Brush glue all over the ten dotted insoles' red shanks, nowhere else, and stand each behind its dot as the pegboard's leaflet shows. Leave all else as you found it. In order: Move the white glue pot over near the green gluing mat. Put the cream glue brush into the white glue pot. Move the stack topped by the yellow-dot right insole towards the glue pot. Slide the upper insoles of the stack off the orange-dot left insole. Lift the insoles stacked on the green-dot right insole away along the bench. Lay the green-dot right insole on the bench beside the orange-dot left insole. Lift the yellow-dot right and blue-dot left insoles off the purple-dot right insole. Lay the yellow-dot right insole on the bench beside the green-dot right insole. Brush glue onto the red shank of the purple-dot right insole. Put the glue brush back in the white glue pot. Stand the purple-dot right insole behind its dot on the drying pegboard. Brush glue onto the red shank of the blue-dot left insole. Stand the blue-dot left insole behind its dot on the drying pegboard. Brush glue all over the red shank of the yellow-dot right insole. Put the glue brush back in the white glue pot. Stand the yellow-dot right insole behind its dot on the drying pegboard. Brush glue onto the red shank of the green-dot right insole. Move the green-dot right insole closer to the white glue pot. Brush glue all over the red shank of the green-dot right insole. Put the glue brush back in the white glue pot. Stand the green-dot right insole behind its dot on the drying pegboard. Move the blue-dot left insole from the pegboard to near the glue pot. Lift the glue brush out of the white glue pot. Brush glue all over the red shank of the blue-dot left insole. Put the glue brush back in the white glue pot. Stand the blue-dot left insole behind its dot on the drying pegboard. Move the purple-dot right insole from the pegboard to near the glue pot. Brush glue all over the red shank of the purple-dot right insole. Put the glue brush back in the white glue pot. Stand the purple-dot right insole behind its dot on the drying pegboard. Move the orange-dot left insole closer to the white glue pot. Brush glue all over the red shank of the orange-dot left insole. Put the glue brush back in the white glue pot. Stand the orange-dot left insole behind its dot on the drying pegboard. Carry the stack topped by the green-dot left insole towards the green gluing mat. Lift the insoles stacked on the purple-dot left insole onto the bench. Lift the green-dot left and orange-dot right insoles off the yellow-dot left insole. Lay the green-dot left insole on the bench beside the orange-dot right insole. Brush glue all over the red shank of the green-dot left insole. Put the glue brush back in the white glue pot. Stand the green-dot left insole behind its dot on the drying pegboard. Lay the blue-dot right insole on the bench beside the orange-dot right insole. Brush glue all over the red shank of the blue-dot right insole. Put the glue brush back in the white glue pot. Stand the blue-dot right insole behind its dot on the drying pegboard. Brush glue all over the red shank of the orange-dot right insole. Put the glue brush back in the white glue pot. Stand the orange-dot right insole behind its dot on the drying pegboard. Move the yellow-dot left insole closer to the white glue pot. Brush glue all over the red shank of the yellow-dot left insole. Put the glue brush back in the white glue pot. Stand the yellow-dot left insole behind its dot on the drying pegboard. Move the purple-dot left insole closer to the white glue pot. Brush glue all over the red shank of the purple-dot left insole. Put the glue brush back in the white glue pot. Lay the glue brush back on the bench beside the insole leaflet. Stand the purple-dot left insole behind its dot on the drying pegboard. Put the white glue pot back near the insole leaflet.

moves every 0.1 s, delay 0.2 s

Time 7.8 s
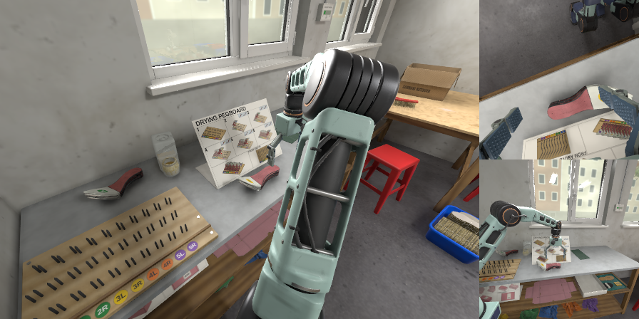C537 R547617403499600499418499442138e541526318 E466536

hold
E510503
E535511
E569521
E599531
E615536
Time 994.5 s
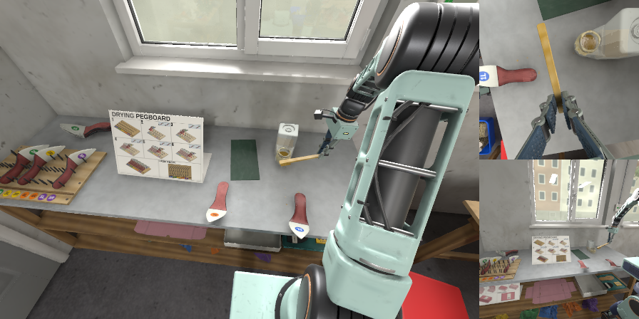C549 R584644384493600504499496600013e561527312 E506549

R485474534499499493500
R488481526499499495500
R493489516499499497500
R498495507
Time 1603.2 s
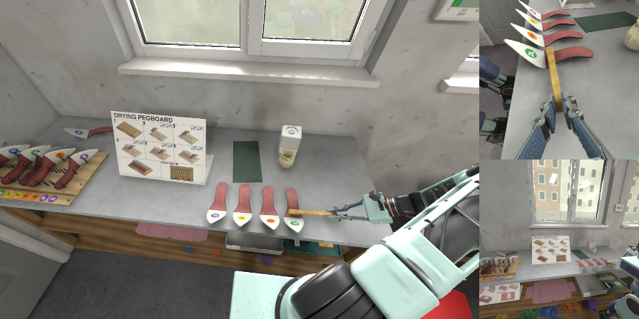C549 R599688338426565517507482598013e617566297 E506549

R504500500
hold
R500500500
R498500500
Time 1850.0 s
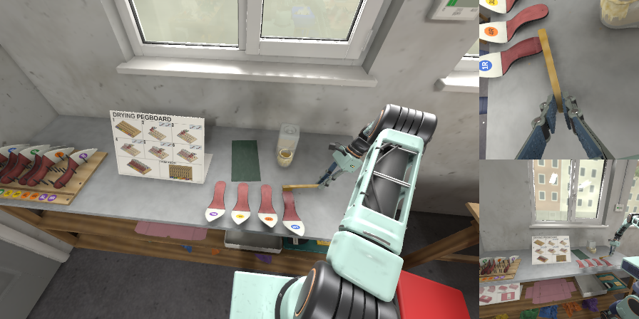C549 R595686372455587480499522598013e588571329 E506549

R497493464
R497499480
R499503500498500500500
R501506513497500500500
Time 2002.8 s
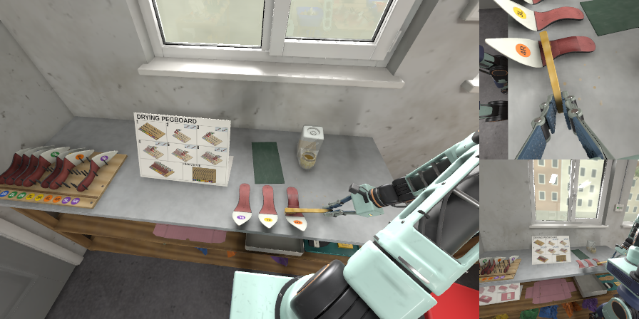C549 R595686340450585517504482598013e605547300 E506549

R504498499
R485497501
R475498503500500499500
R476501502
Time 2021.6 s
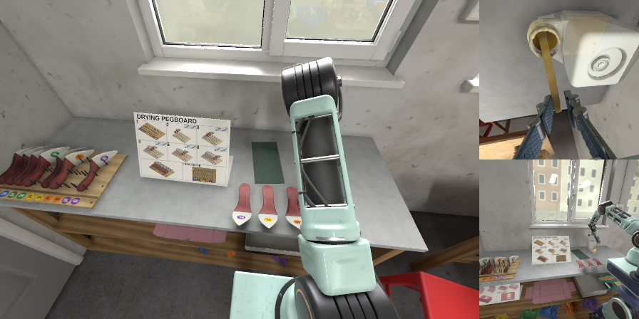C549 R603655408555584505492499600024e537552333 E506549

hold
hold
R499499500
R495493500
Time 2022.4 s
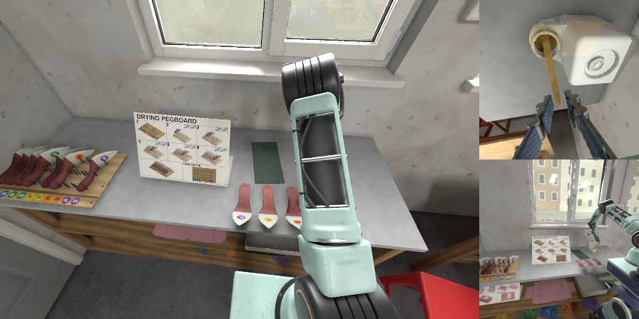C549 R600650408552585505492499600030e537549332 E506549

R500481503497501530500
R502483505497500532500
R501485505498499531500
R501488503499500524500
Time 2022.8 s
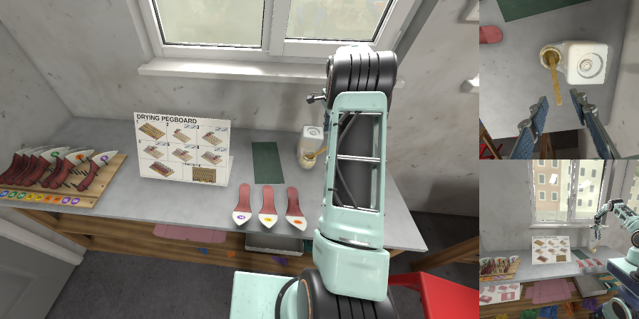C549 R598641409516599500493501600046e555546329 E506549

R501492501499500516500
R500497500500500508500
R500500500500500503500
hold
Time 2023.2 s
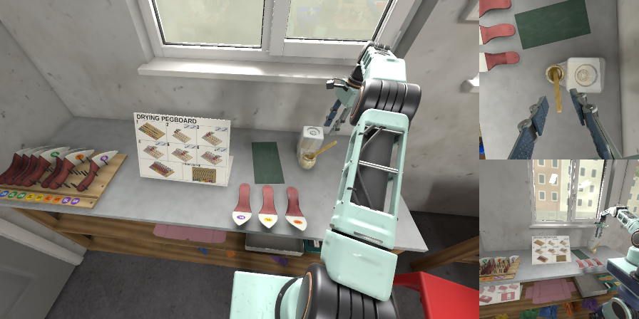C549 R599636411486599498492501600046e573558331 E506549

hold
R501500500
B500498500
B499491500
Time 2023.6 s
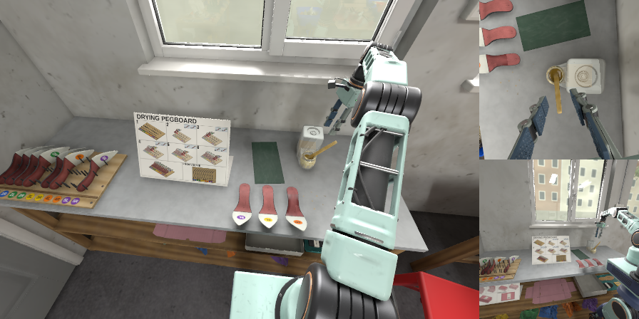C549 R598636411485599498492501600046e575560331 E506549

B498482500
B498476500
B498476500
B498479500
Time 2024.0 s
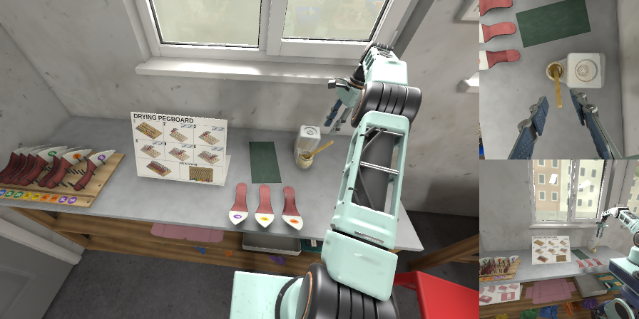C549 R599636411485599498492501600046e573560332 E506549

B499486500
B500494500
hold
hold
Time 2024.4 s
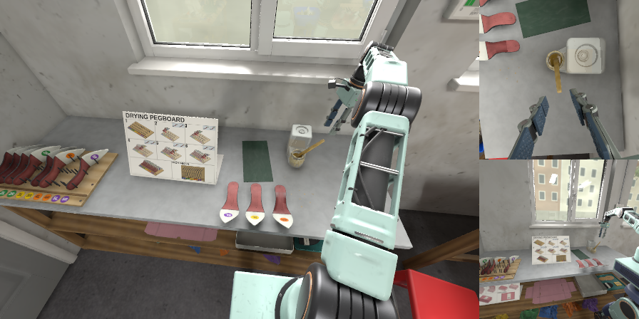C549 R598636411484599498492501600046e574560332 E506549

hold
hold
hold
R499507500500501500490
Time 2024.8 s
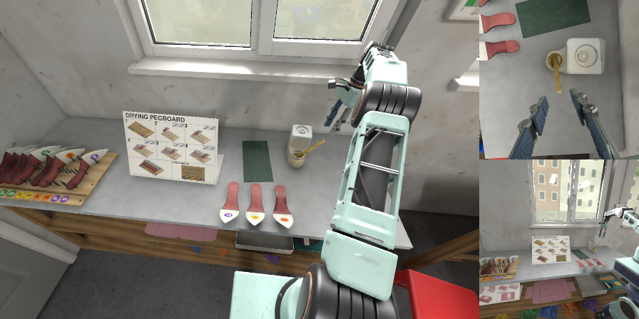C549 R599636411485599498492501600046e575560331 E506549

R497515500499503500500
R495522500498504500500
R495525501499504500500
R496524500499503500500
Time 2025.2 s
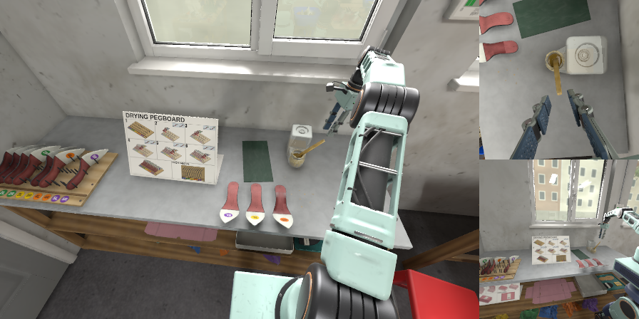C549 R598640411484599498495502600036e574561332 E506549

R496521500
R496520500
R497518500
R498516500
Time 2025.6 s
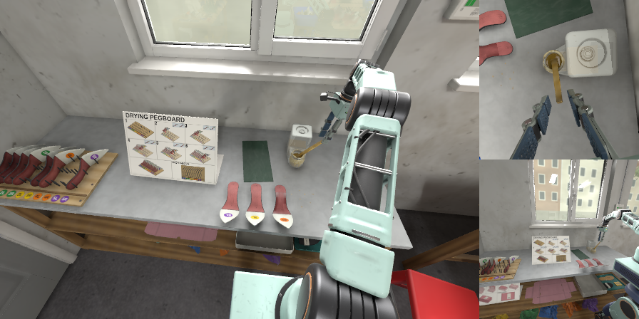C549 R596651411484599497499503600036e574564333 E506549

R498513500
R499508500
hold
hold
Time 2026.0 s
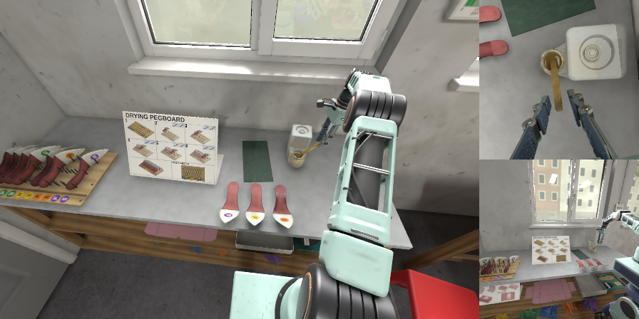C549 R595657410484599497499503600036e573565334 E506549

R500500499500500500474
hold
hold
hold
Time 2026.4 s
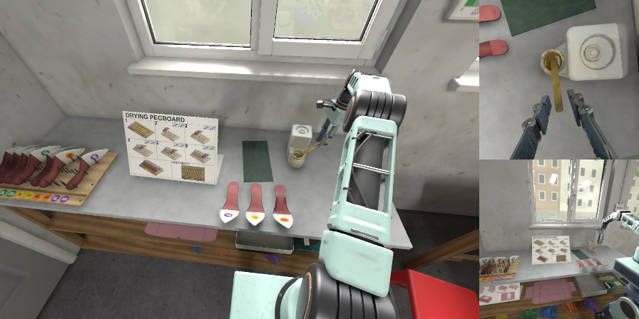C549 R595658410484599497499503600034e573565334 E506549

hold
hold
hold
R500500500500500500496
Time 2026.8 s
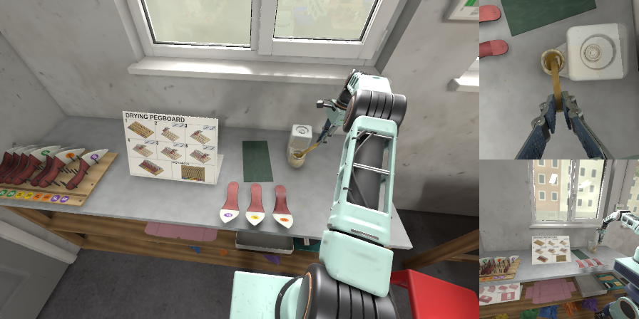C549 R595658410484599497499503600013e573565334 E506549

hold
hold
hold
hold
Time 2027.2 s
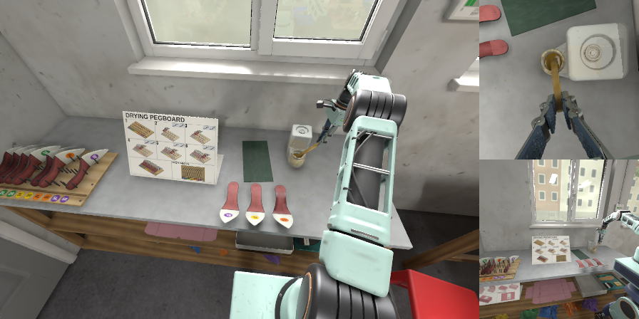C549 R595658410484599497499503600013e573565334 E506549

hold
hold
hold
R496495501501500496500
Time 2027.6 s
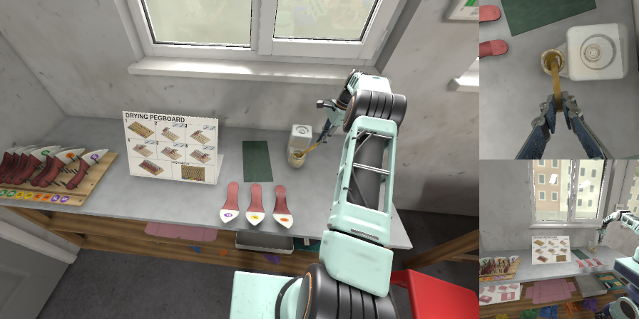C549 R595658410484599497499503600013e573565334 E506549

R492490500501499493500
R489486499501499490500
R489486499501499489500
R489486500501498489500
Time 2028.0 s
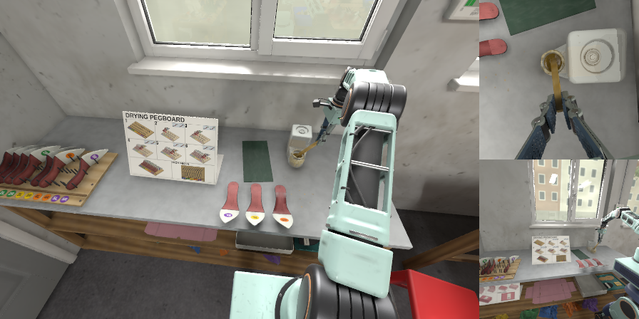C549 R593655410492600498498502600013e570560333 E506549

R489486500501498489500
R491483500501499489500
R492479500500499490500
R494476499500500491500
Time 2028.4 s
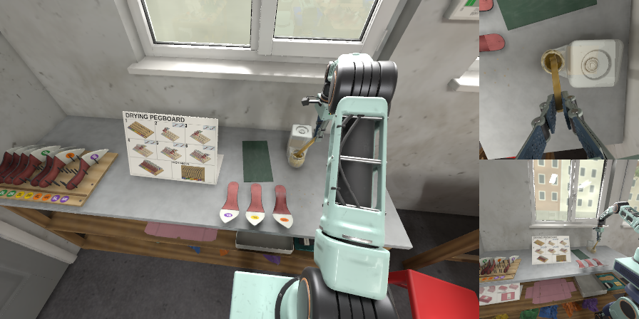C549 R588649410509600500496500600013e558550331 E506549

R495476499500500492500
R496482500500500494500
R498489500500500496500
R499494500
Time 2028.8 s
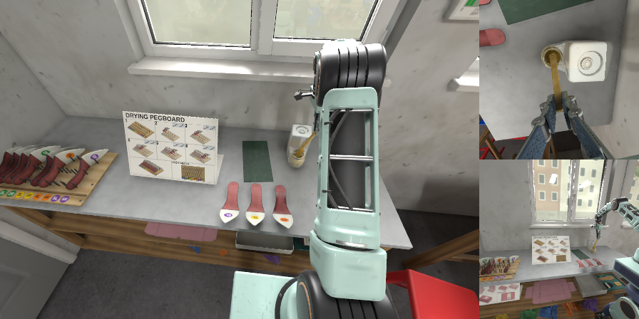C549 R586639410522598501495500600013e549543328 E506549

R500496500500500499500
R499498500
R499499500
R499498500500500499500
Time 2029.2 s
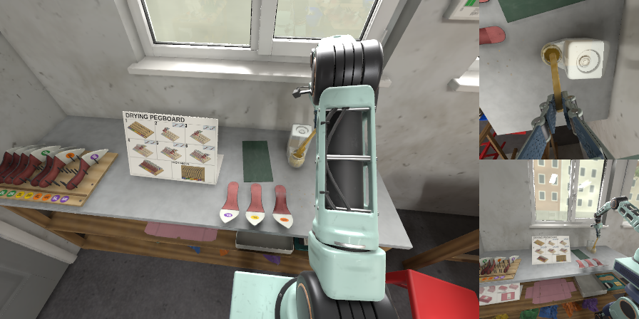C549 R585636410525597501496500600013e547542327 E506549

R499497500
hold
R499498500
R499498500500500499500
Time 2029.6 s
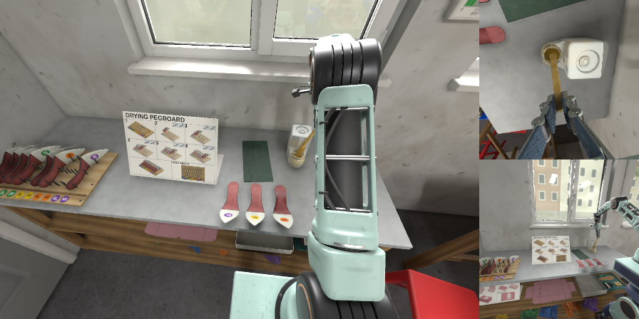C549 R585635410526597501496500600013e546541327 E506549

R499497500
R499498500
R499498500
R498498500500500499500
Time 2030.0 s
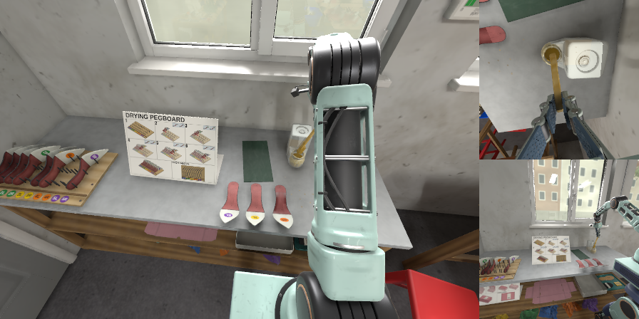C549 R584634410526596502496500600013e545541327 E506549

R498497500
hold
R500498500
R499498500500500499500
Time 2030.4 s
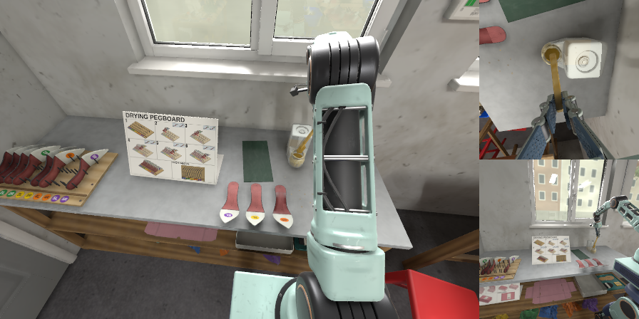C549 R584633410527596502496500600013e545540327 E506549

R499497500
R499498500
R500498500
R499498500500500499500
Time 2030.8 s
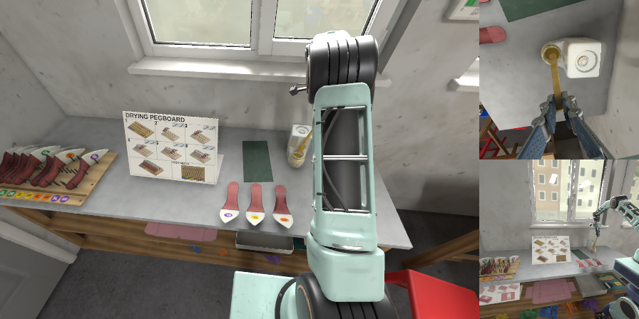C549 R583632410528596502496500600013e544540326 E506549

R499498500
R499498500
R499498500499500499500
R499497500
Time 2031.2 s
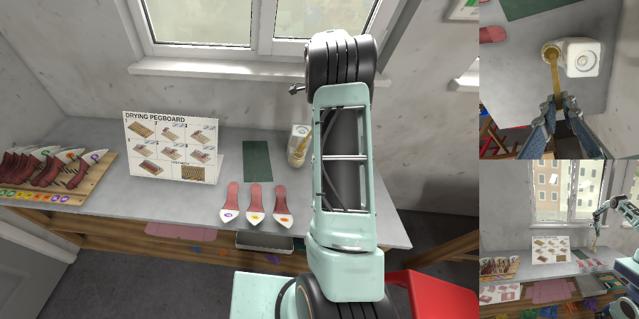C549 R583631410529596502495500600013e543540326 E506549

R498498500
R499498500
R499498500501500499500
R499498500
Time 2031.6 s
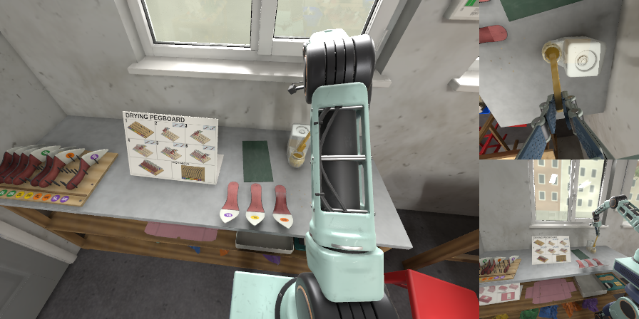C549 R582630410530595501495500600013e543540326 E506549

R499497500
R499496500
R499495498
R500496491500501505500
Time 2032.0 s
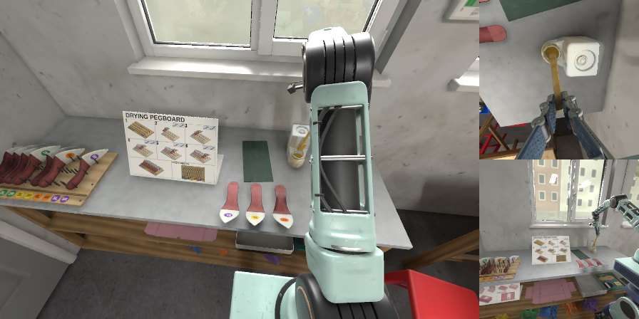C549 R582629410531595502495500600013e542539325 E506549

R501499483500501511500
R503506478501500516500
R502513475501500519500
R502518473500501519500
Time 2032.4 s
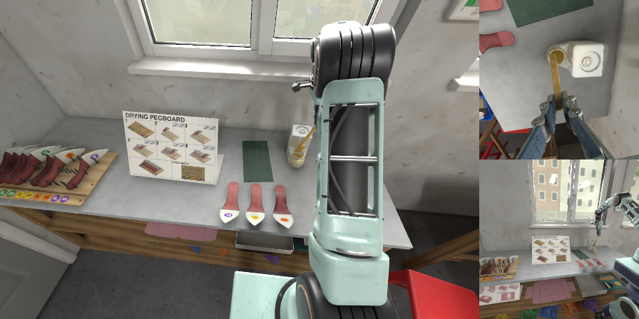C549 R582628406524597501496499600013e545536323 E506549

R502519473500501519500
R501520474500501519500
R502522474500501519500
R502524474500501519500
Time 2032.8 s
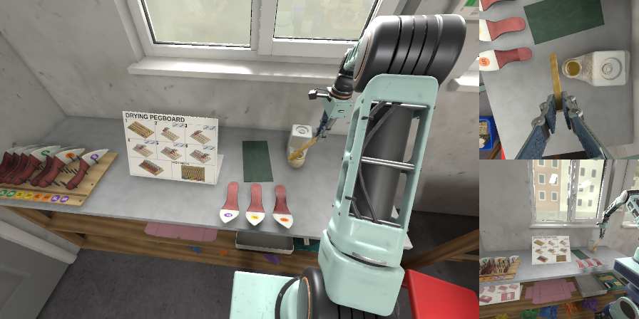C549 R583636393492600502498498600013e557531317 E506549

R502526473500501519500
R502527473500501519500
R502527474500500519500
R502529473500500519500
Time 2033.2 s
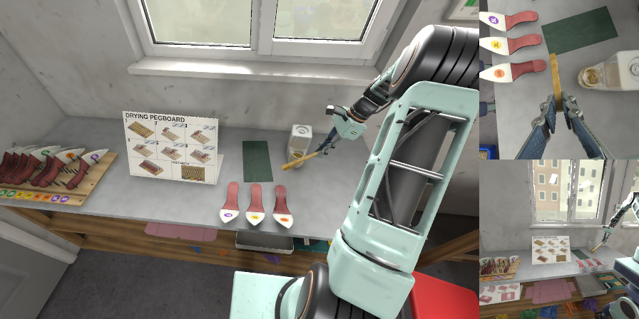C549 R584647381465593502500497600013e572533314 E506549

R502530474500501519500
R502532473500501519500
R503533473500501518500
R503535474500501518500
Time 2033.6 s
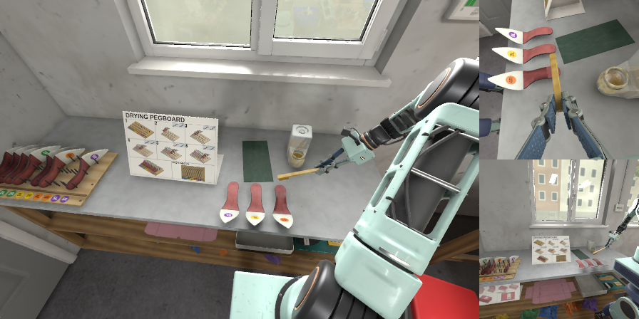C549 R585660370439579503502498600013e588543314 E506549

R502535475500500518500
R501530479500500514500
R501521486500500509500
R500511493500500504500
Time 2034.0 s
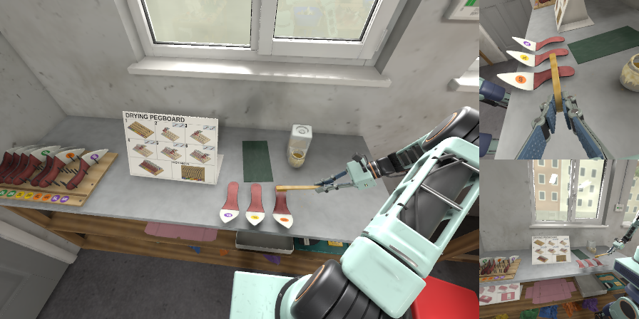C549 R586675359420560503503499600013e604563312 E506549

hold
hold
hold
R504503493502500500500
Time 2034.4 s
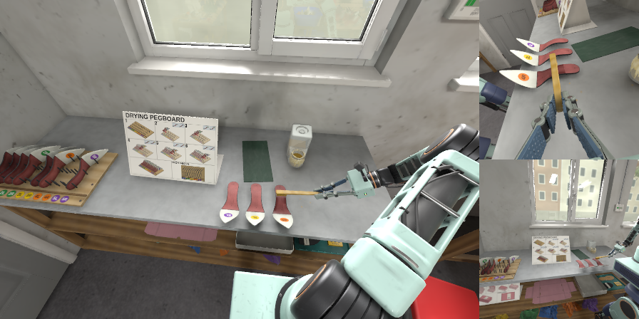C549 R586679356417555503503499600013e609571312 E506549

R509506485505500500500
R514510476508500499500
R516513470510500499500
R514511473509500499500
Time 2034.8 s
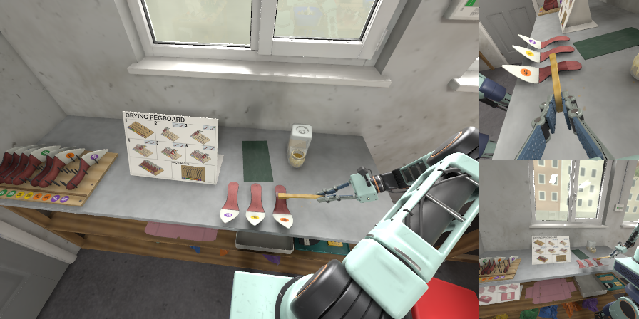C549 R589680352417555506503494600013e611571309 E506549

R510509481506500499500
R505509491
R500511498
R490509501
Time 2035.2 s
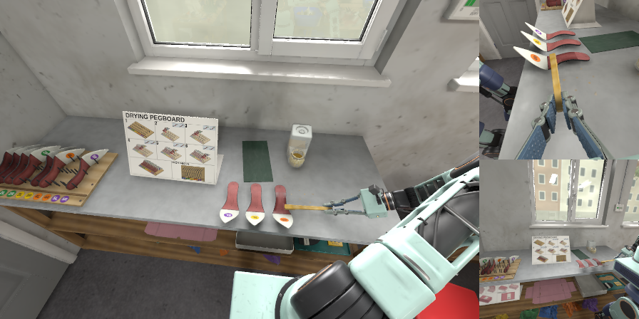C549 R594685342417555513504483598013e617572301 E506549

R483504502
R488501501500500499500
R499501500500500498500
R510501499
